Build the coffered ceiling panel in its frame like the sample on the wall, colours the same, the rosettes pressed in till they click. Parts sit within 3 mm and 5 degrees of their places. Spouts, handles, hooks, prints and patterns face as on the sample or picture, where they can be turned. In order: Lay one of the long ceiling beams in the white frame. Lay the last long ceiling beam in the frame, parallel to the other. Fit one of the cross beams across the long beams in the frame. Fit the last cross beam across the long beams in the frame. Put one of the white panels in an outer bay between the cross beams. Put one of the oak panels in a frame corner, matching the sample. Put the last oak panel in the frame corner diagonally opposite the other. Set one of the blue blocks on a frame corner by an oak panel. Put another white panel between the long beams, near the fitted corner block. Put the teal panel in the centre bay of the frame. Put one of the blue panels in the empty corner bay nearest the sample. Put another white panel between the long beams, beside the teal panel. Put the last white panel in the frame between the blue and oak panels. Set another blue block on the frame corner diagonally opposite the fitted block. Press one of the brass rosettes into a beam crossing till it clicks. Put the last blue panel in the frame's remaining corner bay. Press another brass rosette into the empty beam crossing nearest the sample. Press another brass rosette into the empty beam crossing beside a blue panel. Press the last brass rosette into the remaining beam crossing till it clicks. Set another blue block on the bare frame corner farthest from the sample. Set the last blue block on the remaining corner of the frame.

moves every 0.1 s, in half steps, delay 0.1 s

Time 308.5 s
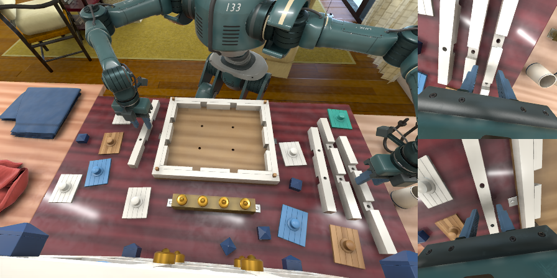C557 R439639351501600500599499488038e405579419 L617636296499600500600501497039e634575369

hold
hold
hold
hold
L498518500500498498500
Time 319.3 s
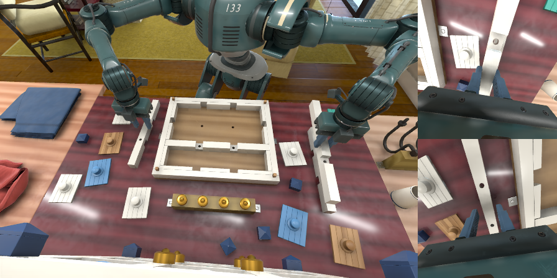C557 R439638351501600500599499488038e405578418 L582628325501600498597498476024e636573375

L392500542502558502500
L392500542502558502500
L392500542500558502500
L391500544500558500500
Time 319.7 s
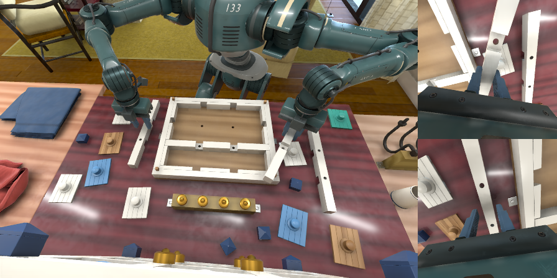C557 R439639351501600500599499488038e405578418 L559628334500600498579499438024e628576357

L392500542500560500500e417518396
L392500542500560502500e402516402
L390500542502558502500e387514408
L392502542502558502500e377516419
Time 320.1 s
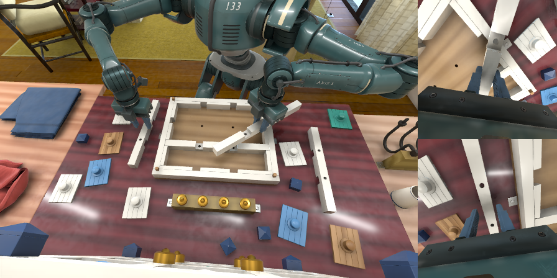C557 R439639351501600500599499488038e405577418 L535628343500600498545498411024e607580336

L392504542500558502500e370516432
L398508541500552502500e372514449
L408512536500544502500
L436520524500530502500
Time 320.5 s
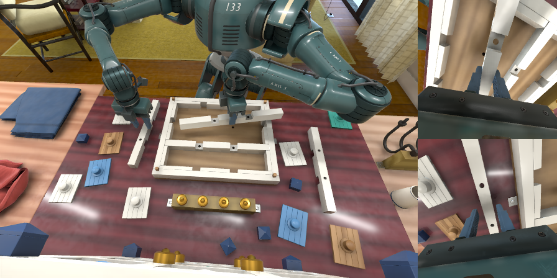C557 R439639351501600500599499488038e405578418 L513630352499600499506499400024e580583324

L464524513500516502500
L485518506502506500500
hold
L500500500500500500500
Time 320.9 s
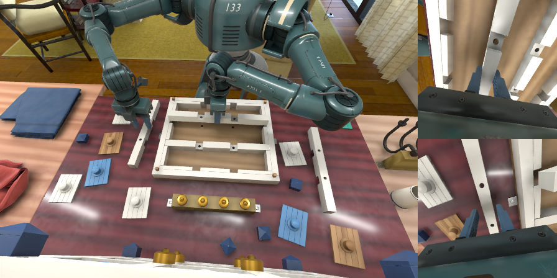C557 R439638351501600500599499488038e405578418 L506634355498600499495499400024e574585324

hold
hold
R500504500 L502500500500500502500
R500510500498500502500 L504502501
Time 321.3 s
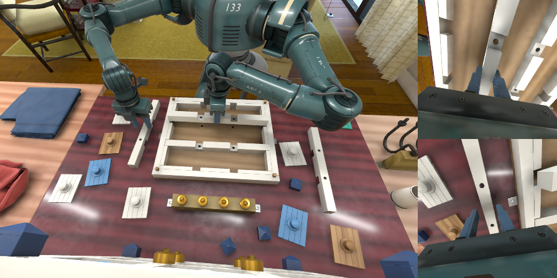C557 R439639351501600500599499488038e405578418 L506634355498600499495499400024e575585324

R502512500 L502506500
R500510500 L500508500
R500510498 L502508500
R500510498 L504508501
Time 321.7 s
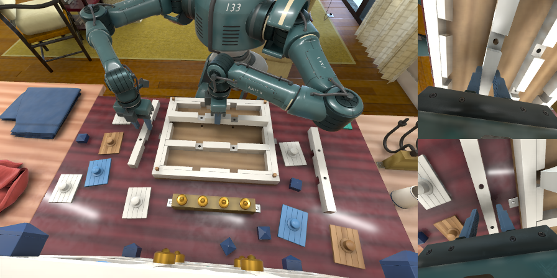C557 R439641351500600499599500488038e405579419 L506635355497600499495499400024e575586324

R500510500 L504508501
R500510500 L504510499
R500512500 L502512498
R502512500 L502512500499500496500
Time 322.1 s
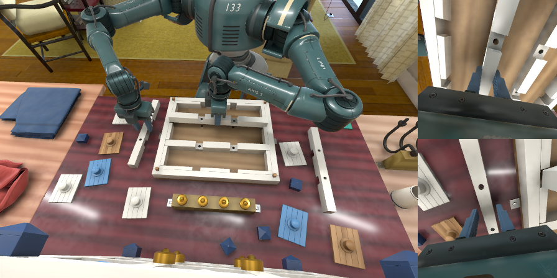C557 R439643351500600499599500488038e405580418 L506637355497600499495499400024e576587324

R500510500 L502512500
R500510500 L502512500
R500510500 L502510500500500498500
R500510500 L502510500
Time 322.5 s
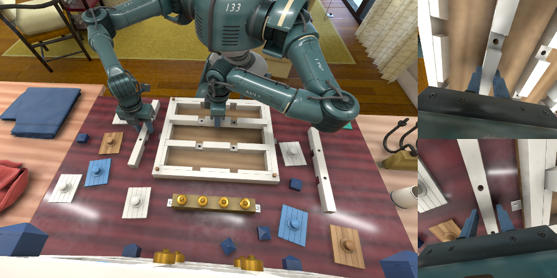C557 R439646351500600499599500488038e405581418 L506639355499600498495498400024e575588324

L502512500
L502512500
L502512500
L502510500
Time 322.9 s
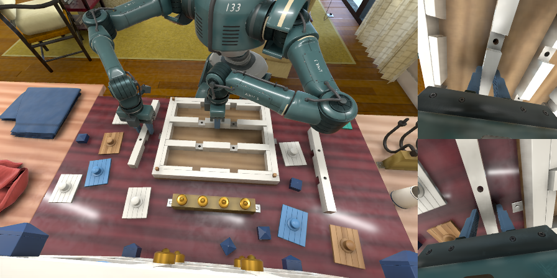C557 R439647351500600499599500488038e405582418 L506642355499600499495498400024e575590324

L502506500
hold
hold
L500500500
hold
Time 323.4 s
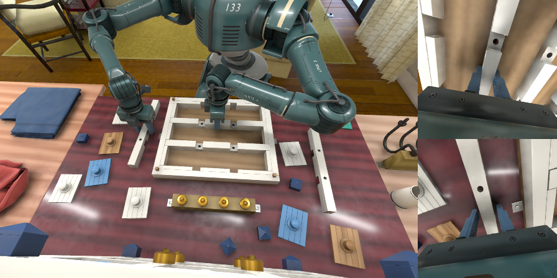C557 R439646351500600499599500488038e405582418 L506643355500600499495499400024e574590324

hold
hold
R500500500500500500462 L500500500500500500510
hold
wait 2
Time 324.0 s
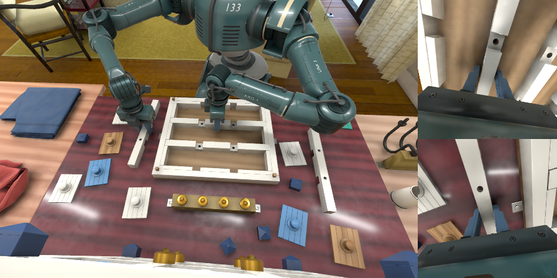C557 R439646351500600499599500488024e405582418 L506643355500600499495499400034e574590324

L500498500
R500486500 L500484500
R502466500 L502466500
R516440498 L513460496500498502500
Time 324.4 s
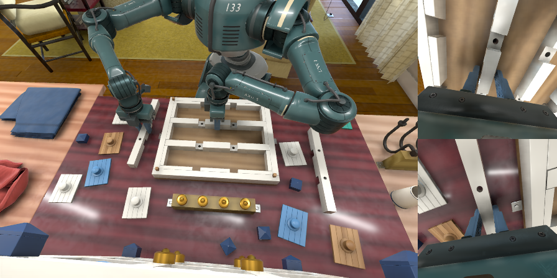C557 R439643351500600499599500488023e405580418 L506639355500600499495499400034e574588324

R537424497 L526464487500492500505
R568430491500498500500 L552474473500480500500
R592450488 L580484460500466500500
R609472486500496500500 L599492453500454500500
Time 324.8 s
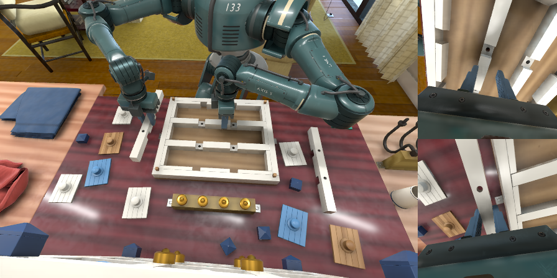C557 R452630350500600499599500488023e409574412 L517634350499600498509498400039e588585327

R613486487500494500500 L606496449502446500500
R613496487 L606498449502442500500
R613500487498496500500 L608500448500442500500
R607508488498494500500 L608500448500442498500
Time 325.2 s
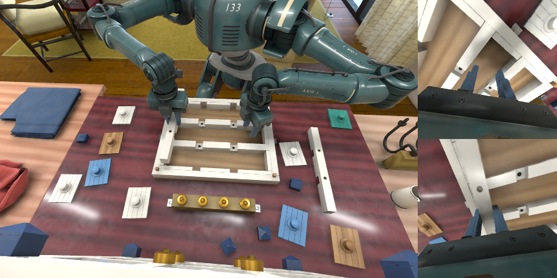C557 R476628347500600499600500492023e423573401 L540633339499600499548500412039e615580342

R596514488498494498500 L608500448500442498500
R570522491 L606500447500442500500
R539526495 L606500445500444500500
R516520498 L606500445500444500500e539486570
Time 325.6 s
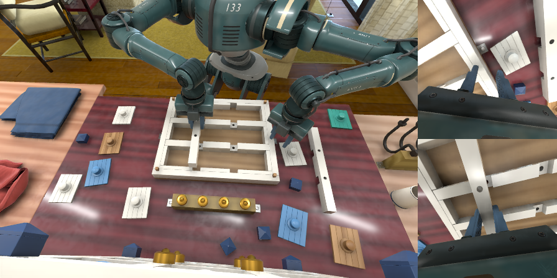C557 R492632345501600499600499495023e433575394 L563633327499600499580500440039e630575361

L606502445500442498500
L604508449498446498500
L599514453498450498500
L578520462500462500500
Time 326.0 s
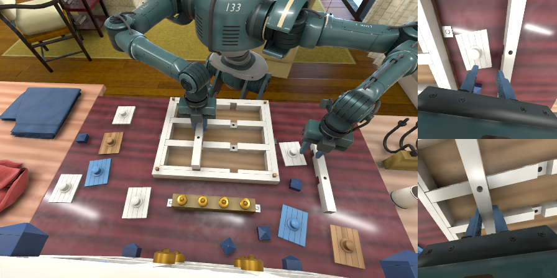C557 R492634345501600499600499494023e433576394 L585634316500600499597500477039e635572372

L550524474500476500500
L524518487
L506508497498496498500
L500500500
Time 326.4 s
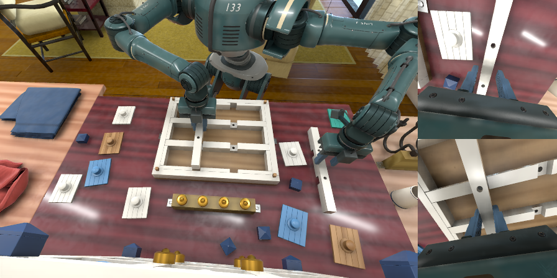C557 R492634345501600499600499494023e433576394 L592638313500600499599500488039e636572373

L500500500500500500500
L500500500
hold
R500502498 L498502502
R500508498498498502500 L500506502502500500500
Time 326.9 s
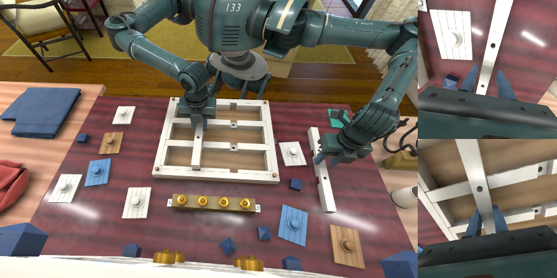C557 R492634345501600499600499494023e433576394 L592638313500600499599500488039e636572373

R502510498 L500510502
R502510500 L500512500
R500508502 L500512500
R499508504 L500512500
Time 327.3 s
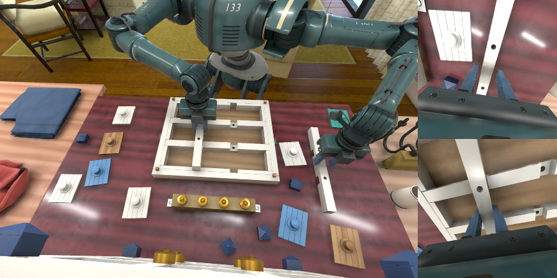C557 R492636345500600498600500495023e434577394 L592640313500600500599500488039e636572373

R500508502 L500510500
R500510502500500500500 L500510500
R500510500 L500510500
R500510500504500501500 L500510500
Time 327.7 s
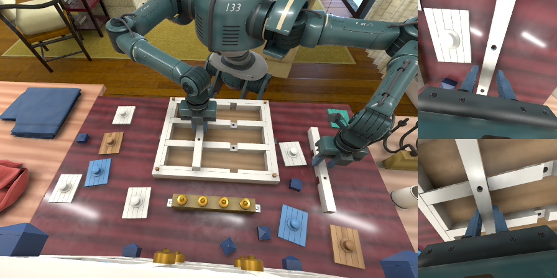C557 R492637345500600497600499495023e433578394 L592643313500600500599500488039e635572372

R500512498 L500510500
R500512498502500500500 L500510500
R500510500 L500512500
R500510500 L500512500
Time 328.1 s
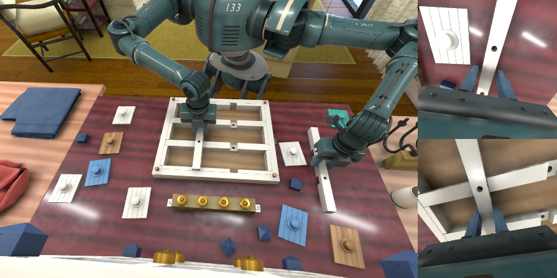C557 R492640345500600500600500495023e434579393 L592645313500600500599500488039e635572372

R500510500
R500510500
R500510500
R500512500
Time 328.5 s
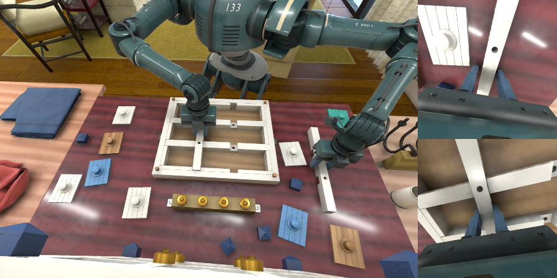C557 R492642345500600499600500495023e434580394 L592646313500600500599500488039e635572371

R500508500
hold
hold
R500502500500500500510 L500500500500500500462
hold
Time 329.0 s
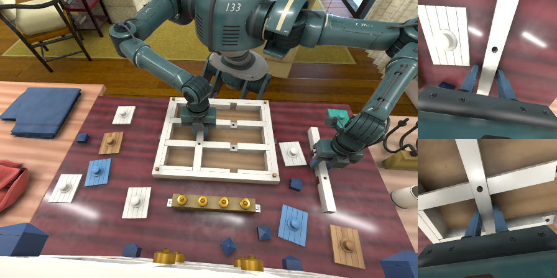C557 R492643345500600499600500495023e435581394 L592646313500600500599500488039e635572371

hold
hold
hold
hold
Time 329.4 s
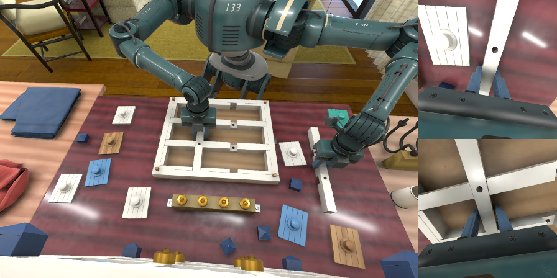C557 R492644345500600499600500495033e435581394 L592646313500600500599500488024e635572371

R500492500 L500492500
R500474500 L498470502e503508506
R494460503 L487448504
R481458508500502500500 L464428513
R456466514500506500504 L436428526
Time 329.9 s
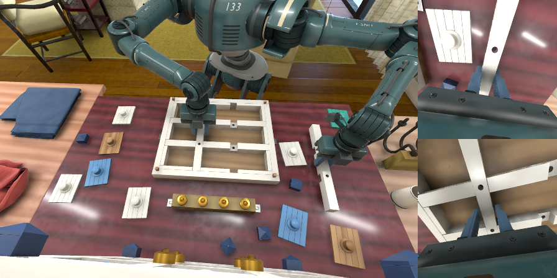C557 R492638345500600499600500495033e433577394 L590638314500600500599500488024e636573373

R424476526502512500500 L408446536
R399486535500518498500 L391470544500498500500
R386492539500520498500 L383488547500496500500
R384496541500522500500 L383496547500496500500
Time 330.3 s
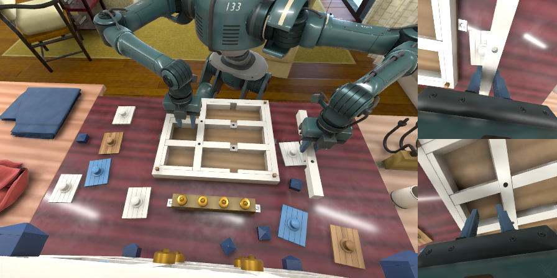C557 R474633351501600499599499485037e416575405 L570628322500600499599500489024e631574362

R382498539502522500500 L383500547
R382500539502522500500 L383500547498496502500
R384502541500522500500 L383502547
R384502541500522502500 L385504545498496500500
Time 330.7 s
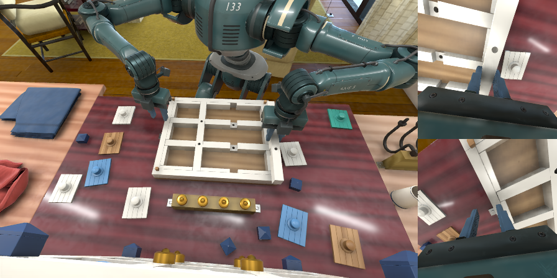C557 R449633359501600499595499469037e402575423 L545628332500600498600500492024e616579343

R384502541502522502500 L391508544500496500500e392520419
R384504541502522500500e466494578 L406516536500496500500
R388508540500520500500 L438522524
R403516534500518500500 L468522514
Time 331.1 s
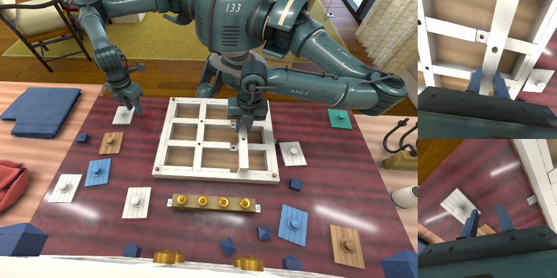C557 R424634368501600500589499454037e394575440 L523631340501600497600499494024e595583330

R432526523500514500500 L487514504
R462526513
R485516506502502502500
hold
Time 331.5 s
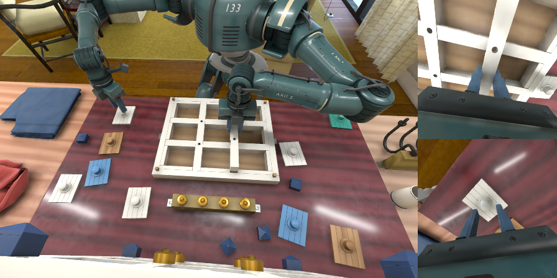C557 R411638373501600500585499447037e392577446 L520633341500600497600500494024e594584329

R500500498
hold
hold
R502502500 L502500500
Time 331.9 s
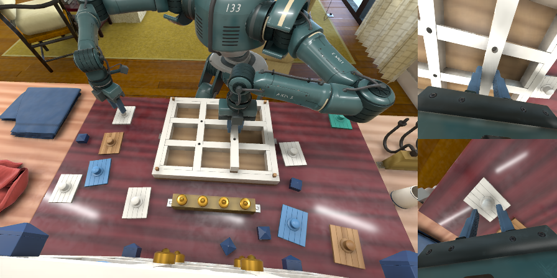C557 R411639372500600500585500447037e392577445 L521633341500600497600500494024e594584329

R502506502498500498500 L502504498
R502510502 L502506498500498502500
R502510502 L500508498
R502510502 L500508500
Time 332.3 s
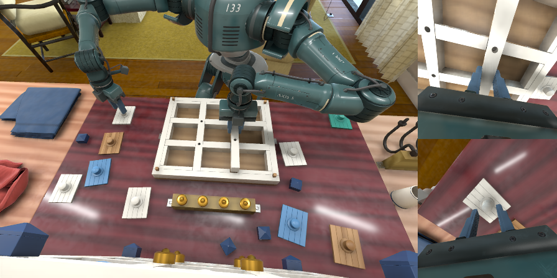C557 R411640373501600499585499447037e392578446 L521634341499600497600501495024e595585329

R500510500 L500508502
R498510500 L499508504
R500510500 L499508504
R500510500 L500510502
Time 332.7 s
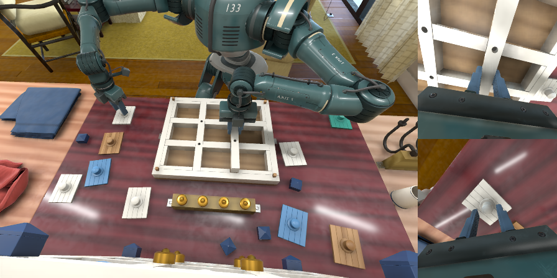C557 R411642373501600499585499447037e392579446 L521636342499600497600501495024e595586330

R500510500 L500510500
R500510500 L500512498502500498500
R500510500 L500512498504500499500
R500510500 L500512498
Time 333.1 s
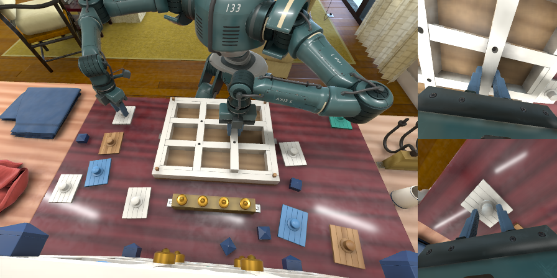C557 R411645373501600499585499447037e392580446 L521639341500600498600500495024e595587330

R500510500 L500510500
R500508500 L500510500
L500510500
L500512500
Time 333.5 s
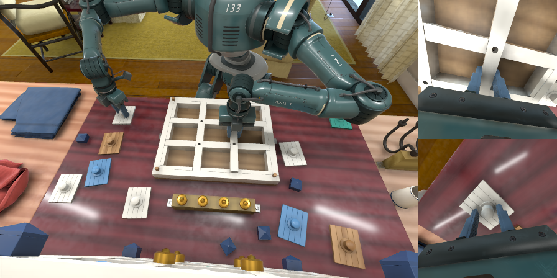C557 R411646373501600499585499447037e392580446 L521641341500600498600500495024e595587330

R500500500 L500512500
L500508500
L500504500
L500502500500500500500
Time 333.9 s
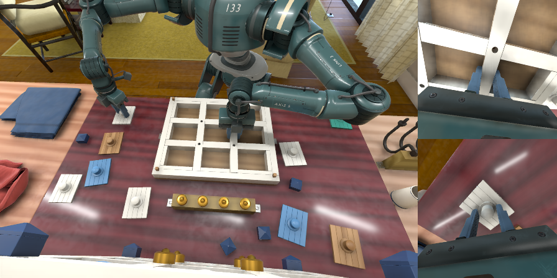C557 R411646373501600499585499447037e392580446 L521643341500600499600500495024e595588330

hold
hold
R500500500500500500463 L500500500498500500510
hold
hold
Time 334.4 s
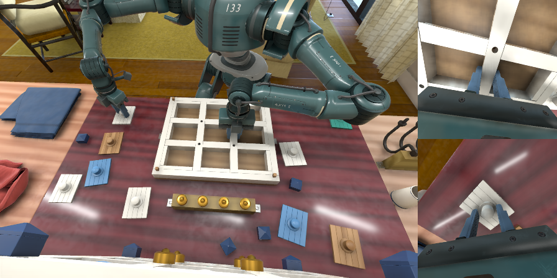C557 R411646373501600499585499447030e392580446 L521643341500600499600500495030e595588330

hold
hold
hold
R502492500 L500492500
R502472500500502500500 L500474500
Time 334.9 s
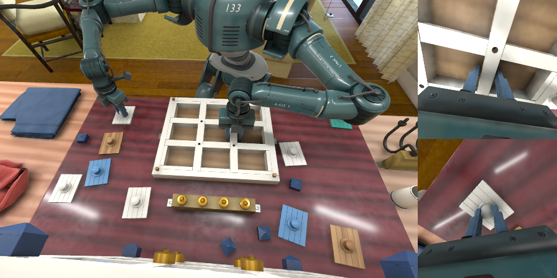C557 R411646373501600499585499447022e392580446 L521643341500600499600500495034e595588330

R510448499500506500500 L505456493
R533428498500516500500 L517448480
R561426496500528502500 L535454460500500500504
R592444494502542500500 L557468433
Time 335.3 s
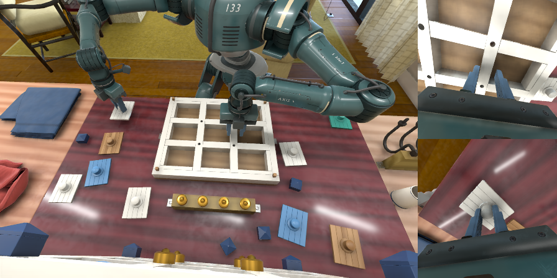C557 R416634373501600499580499440022e393575444 L523634339500600499600500495035e599584331

R610466494502554500500e517474450 L572480413
R618484493500560500500 L577492405
R620494496500562500500 L579498405
R620500496500562498500 L579500405500498500500
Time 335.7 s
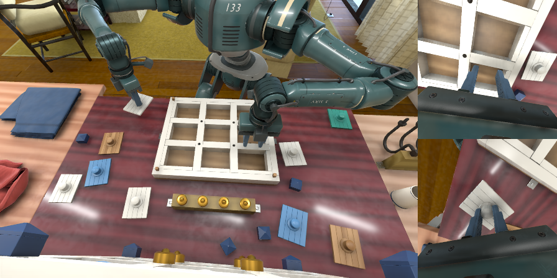C557 R439628372500600500551500414022e397571432 L538630320500600499600500495038e612581340

R620500494500562500500 L579500405
R622500494500562500500 L579500405
R622500494498562500500 L579502405
R620502494498562500500 L579502404
